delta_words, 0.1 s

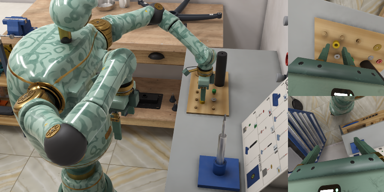R -87 739 867, 0 100 0, 28 0 96, 110. L 232 1047 1404, 0 100 1, 18 -1 98, 40. Base. Camera 1099, -2 60 80, 100 4 0

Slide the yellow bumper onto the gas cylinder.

R right 0 L down 3 away 1
